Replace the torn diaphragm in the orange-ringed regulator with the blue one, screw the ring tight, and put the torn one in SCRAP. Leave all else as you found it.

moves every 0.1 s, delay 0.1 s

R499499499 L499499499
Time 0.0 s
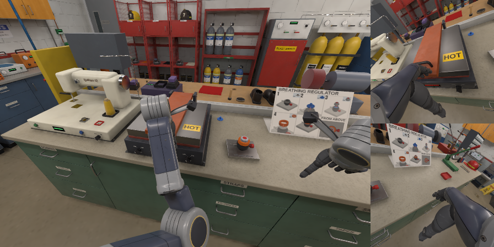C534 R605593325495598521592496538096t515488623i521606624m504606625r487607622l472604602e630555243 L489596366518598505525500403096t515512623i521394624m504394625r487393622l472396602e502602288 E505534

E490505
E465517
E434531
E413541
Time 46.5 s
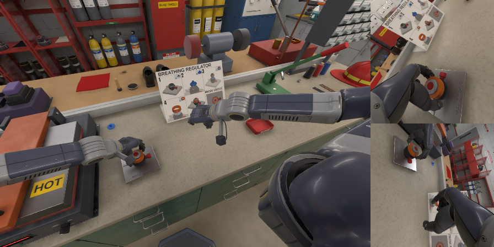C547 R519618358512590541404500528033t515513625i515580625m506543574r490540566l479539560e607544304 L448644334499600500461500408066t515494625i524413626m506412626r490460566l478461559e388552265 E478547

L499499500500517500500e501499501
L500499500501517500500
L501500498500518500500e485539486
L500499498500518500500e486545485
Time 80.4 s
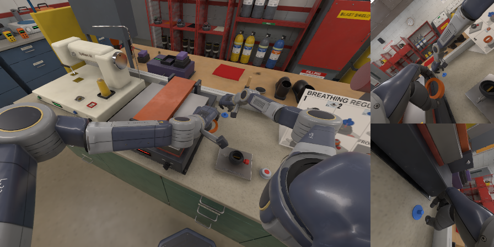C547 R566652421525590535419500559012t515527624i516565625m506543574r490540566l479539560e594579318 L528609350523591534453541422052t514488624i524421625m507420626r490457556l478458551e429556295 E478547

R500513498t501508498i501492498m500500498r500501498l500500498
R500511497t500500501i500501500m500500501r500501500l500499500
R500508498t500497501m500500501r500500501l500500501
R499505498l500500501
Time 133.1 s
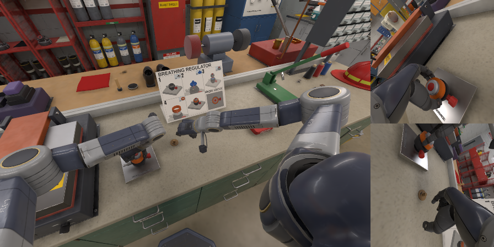C547 R505648366506592538402500518036t515512625i515581625m506544574r490540566l479539560e592563322 L448644335500600500600500496055t515490625i524419625m506420626r490460566l479461559e415580287 E478547

L500500499500522500500t500493500i500503500m500503499
L500500499500536500500t500486498i500507499m500506498r500500497l500500498
L500499499500547500500t501480498i499510499m500509498e469482483
L499499498500552499500t501482498r500500497l501500497
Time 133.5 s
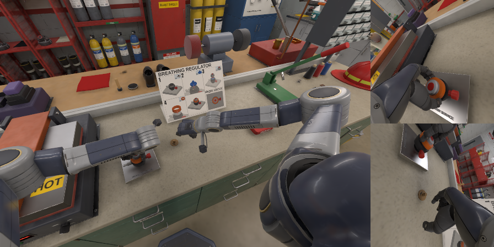C547 R505648366506592538402499518036t515512625i515581625m506544574r490540566l479539560e592563322 L448644335500600500589500454053t515488624i524419625m506420625r490460564l479461558e409577284 E478547

L499499498500553499500t501481498i499512499m500511498r500500497e463478471
L500499498500552500500l501499498
L500499498500552500500r500500497l500500498e470478468
L500500498500550499500e478474474
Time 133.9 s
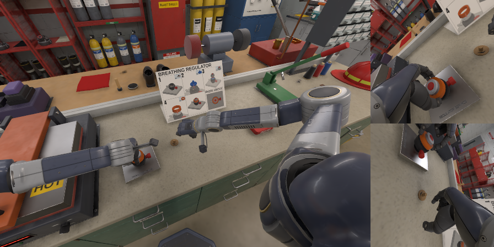C547 R505648366506592538402500518036t515512625i515581625m506544574r490540566l479539560e593563322 L448644335499600499528500404052t515487625i524420626m506420625r490460561l479460555e394567273 E478547

L501500497500547499500r500499497l500500498
L500500497500537499500e500466496
L500500497500525499500
L500500497499519499500m500512497r500499499l500499498e508478506
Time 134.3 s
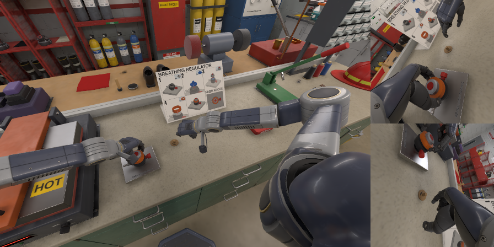C547 R505648366507592538402500518036t515512625i515581625m506544574r490540566l479539560e593563322 L448644335499600500466500406052t515487625i524419626m506420626r490460558l479460553e388554265 E478547

L500500498499517499500e504489503
L499500498500516500500e496510497
L499500498500517500500t502482497r499499499l500499499
Re498499503 L500500498499521500500e485551483
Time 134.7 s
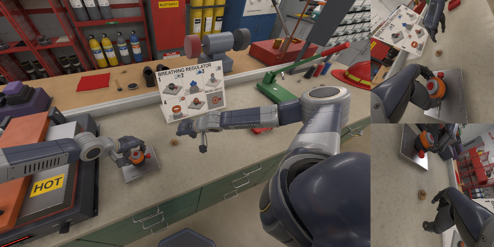C547 R505648366506592538402499518036t515512625i515581625m506544574r490540566l479539560e592563322 L448644335499600501442500418052t515487625i524419626m506420625r490459557l478459551e389550265 E478547

L500500498499526500500e490564484
L500499498499530499500r500499499e499559490
L500499497499533499500e509547501
L499500497499541500500
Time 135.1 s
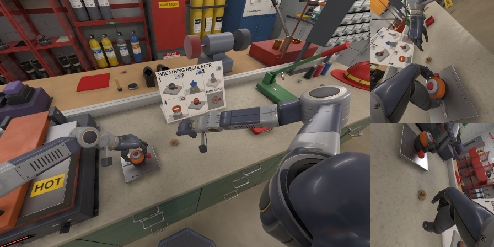C547 R505648366507592538402500518036t515512625i515581625m506544574r490540566l479539560e593563322 L448644335500600500414500448052t515487624i524419626m506420625r490458556l478458550e385573259 E478547

L499500497500548501500
L499500497500551500500e531501541
L499500498499553500500
L499500498499554501500e546492546
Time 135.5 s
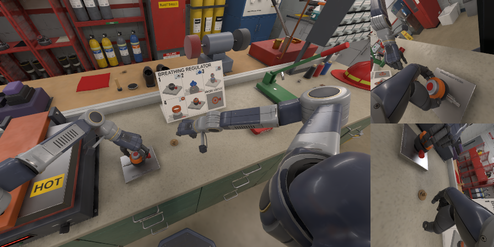C547 R505648366506592538402500518036t515512625i515581625m506544574r490540566l479539560e592563322 L448644335500600501402500518052t514487624i524419626m506420625r490457556l478458550e394581270 E478547

L499500498499552501500e549486542
L499499498500546501500
L499499498500538500500
L498499498500522500500
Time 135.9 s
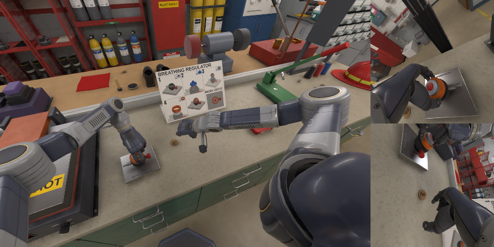C547 R505648366506592538402500518036t515512625i515581625m506544574r490540566l479539560e592563322 L448645335500600500439500580052t514488624i524420626m506421625r490457556l478458550e412576287 E478547

hold
hold
hold
L499499498500500500500
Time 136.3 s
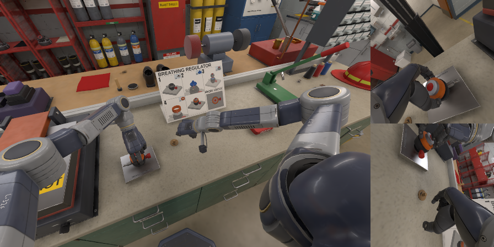C547 R505648366506592538402500518036t515512625i515581625m506544574r490540566l479539560e592563322 L448645335500600500450501587052t514488624i524420626m506421625r490457556l478458550e418576290 E478547

hold
hold
hold
L499499498501498500500t503484499i499509499m500508499
L499499498501497500500t501494500i500503500m500503500
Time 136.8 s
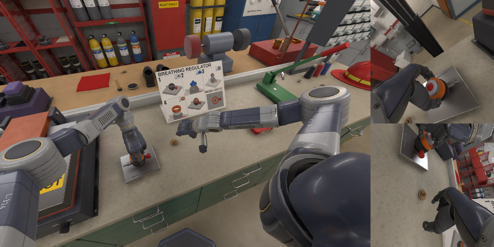C547 R505648366506592538402500518036t515512625i515581625m506544574r490540566l479539560e592563322 L448645335500600499451501587052t514488624i524420626m506421625r490457556l478458550e418576290 E478547

L499499499500495500500t500501500i500499500m500499500
L499499499500491500500t500502500i500498500m500498500
L499500499500479500500t501503500i500497500m500497500
L500500498501466500500t501504500i500496500m500497500
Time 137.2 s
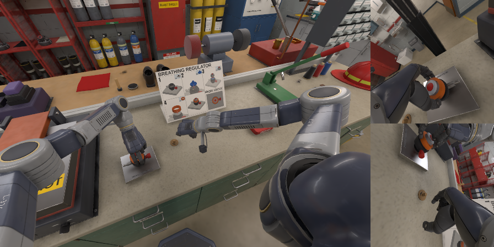C547 R505648366506592538402500518036t515512625i515581625m506544574r490540566l479539560e592563322 L448644335500600499444500583056t513490624i524418626m506419626r490457556l478458550e416576289 E478547

L499500498501457500500t501504500i500495500m500494500r500502503l500501501e461506473
L499499498500451500500t501502500r500502506l501502505
L500498498500449500500m500498500r500501504l501501504e461507462
L501498499501449499500r500499505l501501506
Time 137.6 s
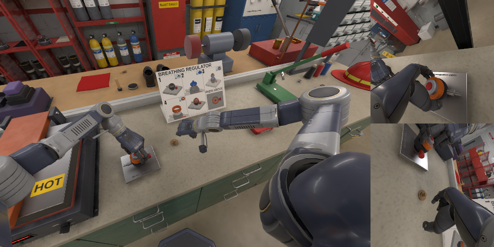C547 R505648366506592538402500518036t515512625i515581625m506544574r490540566l479539560e593563322 L448645335499600499406499535066t514494624i524413626m506413626r490459559l478460552e401579277 E478547

L501499499501449499500r500500505e470501461
L501499499501451499500l500501504e475490468
L501499499501459499500e482476481
L501499498501468500500e490460496
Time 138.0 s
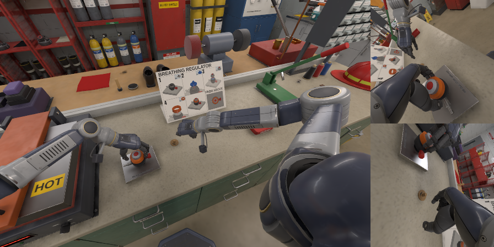C547 R505648366506592538402500518036t515512625i515581625m506544574r490540566l479539560e593563323 L448645335499600500408499460066t515494624i524413626m506413626r490459565l479461558e387579261 E478547

L501499499500471500500e499446509
L501500499500474500500r500500501
L501500499500480500500e512457515
L501499498501484499500e518460518
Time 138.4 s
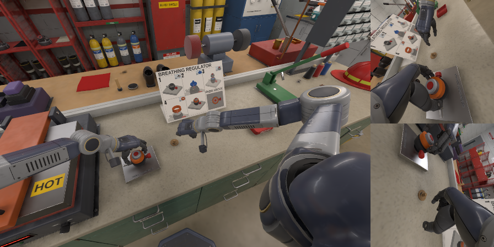C547 R505648366507592538402500518036t515512625i515581625m506544574r490540566l479539560e593563323 L448645335499600500435499424066t515494624i524413626m506413626r490459566l478461559e386558263 E478547

L500499498501485500500e521463518
L500499498500486500500e515479512
L501500498499487499500e503500503
L501500498500486499500
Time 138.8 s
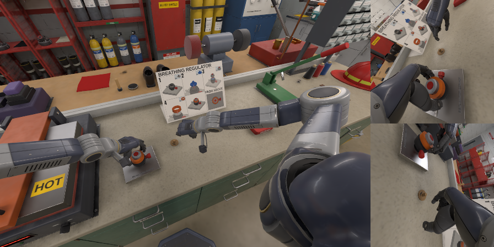C547 R505648366507592538402500518036t515512625i515581625m506544574r490540566l479539560e592563323 L448645335499600500454500411066t515494624i524413626m506413626r490459566l478461559e393543269 E478547

L500499499500485500500
L499500499500476500500e492528497
L500500499500462500500
L500499500500452501500e509535516
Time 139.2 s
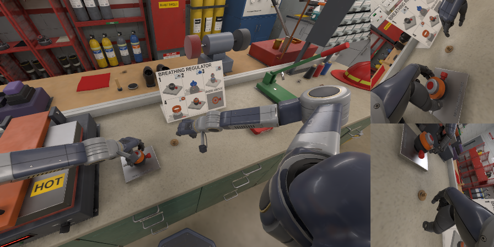C547 R505648366507592538402500518036t515512625i515581625m506544574r490540566l479539560e593563323 L448645335500600499479499402066t515494624i524413626m506413626r490459566l478461559e389553267 E478547

L500499500500449501500e522527527
L501499499501448501500e529524531
L501500499500448501500e533521531
L501500498499449500500
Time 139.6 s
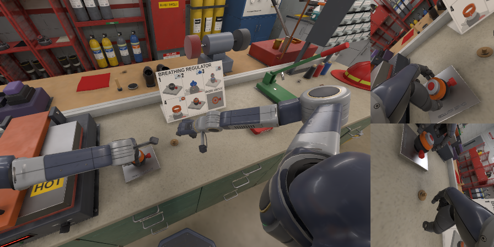C547 R505648366507592538402500518036t515512625i515581625m506544574r490540566l479539560e592562323 L448644335501600500552500415066t515494624i524413626m506413626r490459566l478461559e396566276 E478547

L501500498499449500500e537520525
L500501497499452501500
L500500498499457501500e531514516
L501500498499471500500
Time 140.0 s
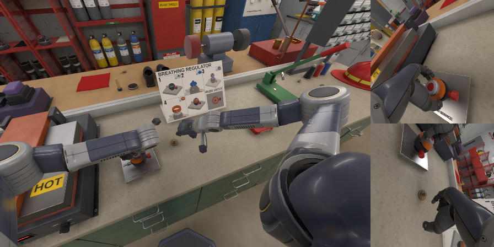C547 R505648366507592538402500518036t515512625i515581625m506544574r490540566l479539560e592563322 L448644335500600501597500474066t515494624i524413626m506413626r490459566l478461559e411575286 E478547

L500500498500488500500
hold
hold
Lt500499500i500499500m500501500
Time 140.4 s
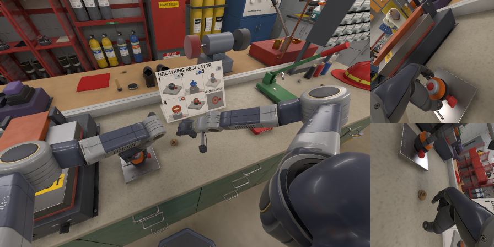C547 R505648366506592538402500518036t515512625i515581625m506544574r490540566l479539560e592563322 L448644335500600500600500501066t515494624i524413626m506413626r490459566l478461559e416577288 E478547

L500499499500501500500t500495500i500503500m500505500
L501499499500502500500
L500499499500502500500t500495500i500503500m501505500
L499500498500502500500t500496500i500504500m501505500
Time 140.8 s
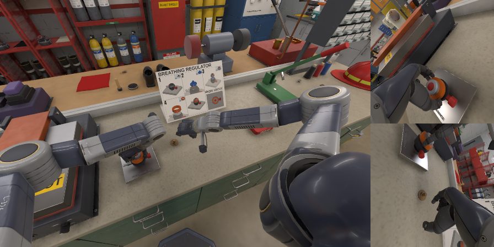C547 R505648366506592538402500518036t515512625i515581625m506544574r490540566l479539560e592563322 L448644335500600500600500499059t515490624i524415626m506417626r490459566l478461559e416577288 E478547

L499500498500503500500t500501500i500504500m500501500
L500499499500505500500i500504500
L500499499500513500500i500505500
L500500499500522500500t500495500i500502500m500504499r500500499
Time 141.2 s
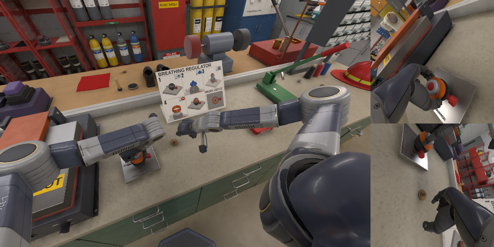C547 R505648366506592538402500518036t515512625i515581625m506544574r490540566l479539560e592563322 L448644335500600500600500494057t515490624i524419626m506418626r490459566l478461559e415577288 E478547

L500500499500535499500t500486499i499506499m500508498r500500497l501499498e477485489
L500499499500546499500t501478497i499510498m500511497
L500499498500550500500t501478497i499511499r500500497l501500497e466480478
L500499498500550500500t501477497i499512499m500512498r500500497l500500498
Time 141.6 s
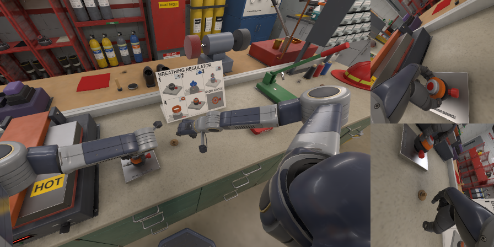C547 R505648366506592538402499518036t515512625i515581625m506544574r490540566l479539560e592563322 L448645335500600499584500446053t515488624i523420625m506420625r490459564l479460558e406571283 E478547

L500499498500550499500r500500497l500500498e468480471
L500499498500551499500r500500497l500499498
L500500498500551499500l501499498e478475473
L500500498500548499500t501479496m500513497r500499497l500499498e489467483
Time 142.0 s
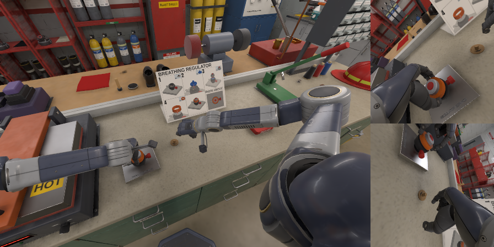C547 R505648366506592538402500518036t515512625i515581625m506544574r490540566l479539560e593562322 L448644335499600499522499403052t515487625i523419626m506420625r490459560l479460555e392562271 E478547

L500499498500535499500
L500499498500521499500i499513498r500499498l500500498
L501500498500514499500e508479506
L501500497500513499500t500479497r500499498l500499498
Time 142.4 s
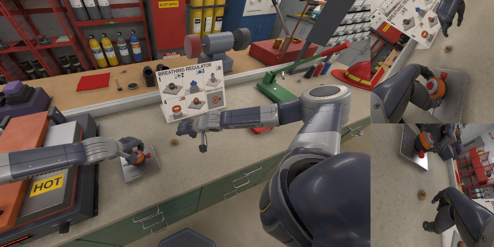C547 R505647366506592538402500518036t515512625i515581625m506544574r490540566l479539560e593562322 L448644335499600500468500405052t516487624i523419626m506420626r490458558l478459553e390550266 E478547

L500499497499513499500e511482508
L500499498499512500500
L500500498500512500500
L500500498500515500500e480539485
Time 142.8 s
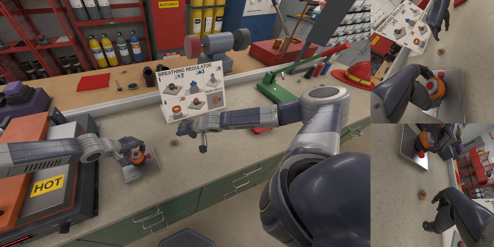C547 R505648366506592538402500518036t515512625i515581625m506544574r490540566l479539560e592563322 L448645335500600500449500414052t514487624i523419625m506419626r490458556l478458551e393543269 E478547

L500499498499520500500e474562476
L500499498500524499500e483565479
L500499498500526499500e495554488
L500499498500526500500
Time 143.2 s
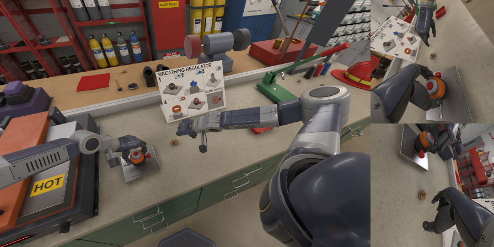C547 R505648366507592538402500518036t515512625i515581625m506544574r490540566l479539560e593562322 L448645335500600500427500432052t514487624i523420625m506420625r490458556l478458551e385564261 E478547

L500499498500525500500
L500499498500525500500
L500499497500525500500
L500499497500526500500e514506519
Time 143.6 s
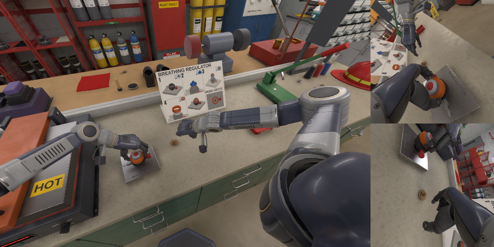C547 R505648366506592538402500518036t515512625i515581625m506544574r490540566l479539560e592563322 L448645335500600500407500464052t515487624i523419625m506420625r490458556l478458551e387576262 E478547

L500499497499523500500
L500499497499516500500
L500499497501495500500t495478496m501511497r499499500
hold
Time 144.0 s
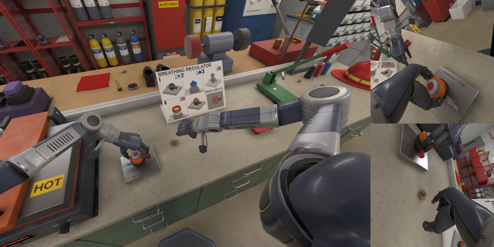C547 R505648366506592538402500518036t515512625i515581625m506544574r490540566l479539560e592563322 L448645335501600500400501494052t520487625i522419625m505422625r490458556l478458551e392578267 E478547

L499499497
hold
hold
L500499499500500500500
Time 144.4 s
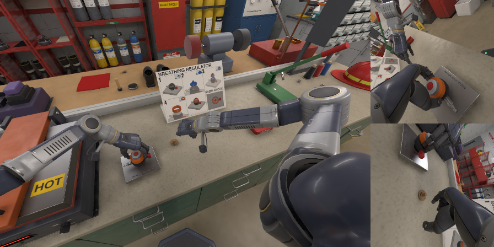C547 R505648366506592538402500518036t515512625i515581625m506544574r490540566l479539560e593563322 L448645335501600501401501485052t516487624i523420625m505421625r489457556l478458551e390579265 E478547

hold
Lt496478496i501512498
hold
Rt500505500i500495500 Lt497485498i500509499m501508498
Rt500512500i500488500 L500499498499500500500t499496500i499502500m500502500
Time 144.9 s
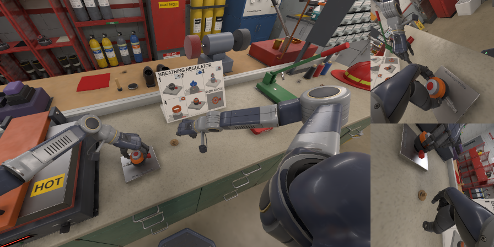C547 R505648366506592538402500518036t515512625i515581625m506544574r490540566l479539560e593563322 L448645335500600501401501484052t516487624i524420625m505421625r489457556l478458551e390579266 E478547

Ri500488500 L500499498499499500500t500501500i499499500m500499500
Ri500497500 L500499498499499500500t500502500i499498500m500498500
Rt500504499i500496499m500500499r500500499 L499497498500498500500t500502500i500497500m500497500
Ri500496500m500500501r500501500 L500487498500496500500t500504500i500496500m500495500
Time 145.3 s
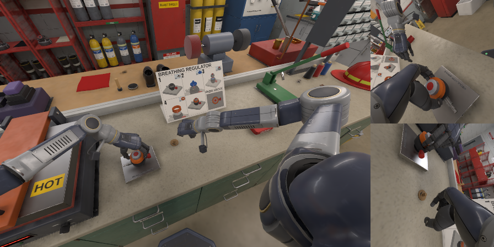C547 R505648366507592538402500518019t516523625i515570625m506543574r490540566l479539560e593563322 L448645335500600499402500482056t516490625i523418625m505419626r489457556l478458551e390578266 E478547

Ri500497500m500500501r500501500 L499476498500492500500t499511500i500488500m500488500r500500503l500501501
Rt500507499i501493499m500500498r500500498l500500498 L498467496501488500500t499512500i501488500m500487500r500502506l501502505e488479488
R498499499t500500501i500499500m500500499r500499500l499500500 L495463492503485500500m501491500r500501504l500502504e484473481
R488500499t500504500i500495499m500500499r500500499l500500499 L492468486506484501500r500502505l501501506
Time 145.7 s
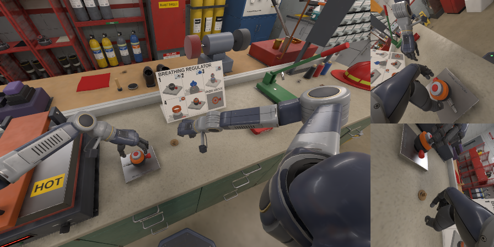C547 R505648366506592538402500518013t516527624i516566625m506543574r490541565l479539559e593563322 L448636335500600500404500471078t515500625i523406625m505407626r490458559l478459553e387573262 E478547

R478501499t499497501i499503501m500500501r500500501l500500501 L489477480508484501500i500499500r500501504
R471502499t499499500r500500501 L486485476509485501500r501502503l501500504
R469503500m500500501 L484489474510485501500r500500502
R473509500 L484491474511486501500e490479457
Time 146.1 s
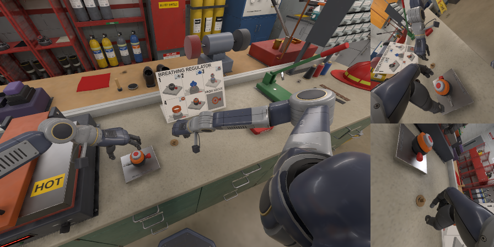C547 R496649367506592538402500518013t515527624i515566625m506543573r490540566l478539559e587567326 L443625328497599511414503449085t515504625i524403625m506404626r490460564l479461559e378563247 E478547

R480514500 L486491474510487502500r500500501e493476459
R490517500 L488492476509488502500e497481464
R498517499 L490494480508489501500e499487469
R500515499 L492495484506491501500e499495474
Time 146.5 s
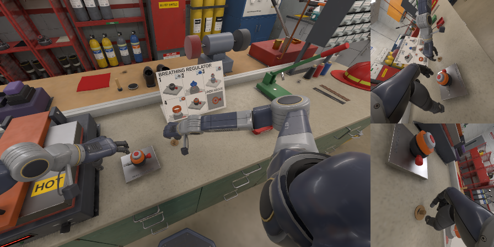C547 R488655367507592538402500518014t515527624i515567626m506543574r490540566l478539559e580575329 L436621317491596525426511433085t515504625i524403625m506404626r490460566l479461560e376553228 E478547

R501510499 L494496488505494501500e500500481
R501505499 L497498494
hold
hold
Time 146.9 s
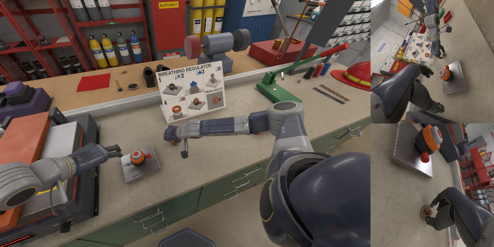C547 R487660367507592538402500518014t515527624i515567626m506543574r490540566l478539559e579579329 L433619313487594532433515427085t515504625i524403625m506404626r490460566l479461560e375552220 E478547

hold
hold
hold
R501499499 L502499498
hold
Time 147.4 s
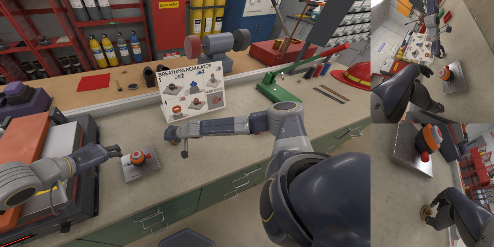C547 R487660367507592538402500518014t515527624i515567626m506543574r490540566l478539559e579579329 L433619313487594531433515428085t515504625i524403625m506404626r490460566l479461560e375552220 E478547

R501499499
L501500500
hold
Rt500501500i500498500
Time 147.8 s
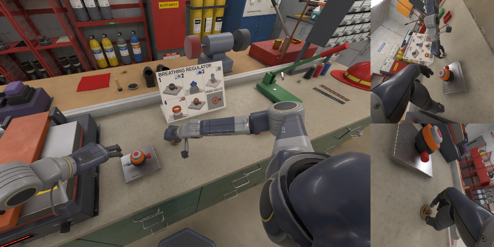C547 R488659367507592538402500518014t515527624i515567626m506543574r490540566l478539559e579579329 L433619313487594531433515428085t515504625i524403625m506404626r490460566l479461560e375552220 E478547

Rt500505500i500494500
hold
Rt500504500i500494500
Rt500504500i501494500
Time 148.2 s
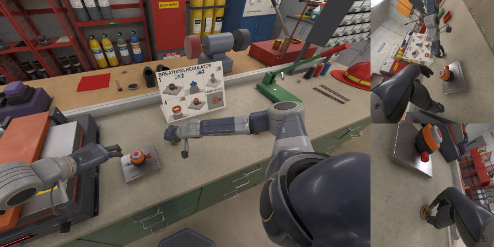C547 R488659367507592538402500518007t515531624i515562626m506543574r490540566l478539559e579579329 L433619313487594531433515428085t515504625i524403625m506404626r490460566l479461560e375552220 E478547

Ri501494500
Rt500504500i501493500
Rt501503499i501495498
Rt501509497i502490496m500500498r500500498l501500498
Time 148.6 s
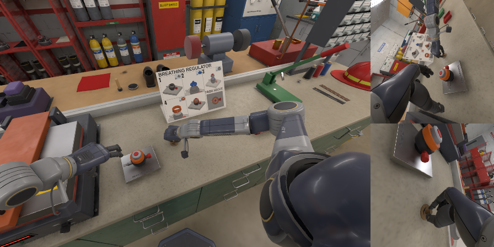C547 R488659367506592538402500518003t515533625i516557627m506543574r490540566l478539559e579579329 L433619313487594531433515428085t515504625i524403625m506404626r490460566l479461560e375552220 E478547

Rt501515495i502486494m500500497r500500497
Rm500500497r500500497l501501497
R501494499t502515495i502486494m500500497r500500497
R501484499m500500497r500500497l500500498
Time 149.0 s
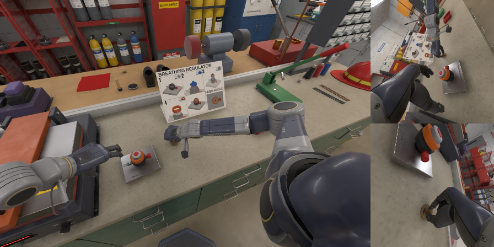C547 R488659367507592538402500518001t514534624i516556626m506543571r490540563l479540557e579579328 L433619313487594531433515428085t515504625i524403625m506404626r490460566l479461560e375552220 E478547

R505474500500501500500m500500497r500500497l500500498
R513466502500502500500e511468500
R526470505500505500500t502514496m500500497r500501497l500501498e519469494
R539484508500508500500
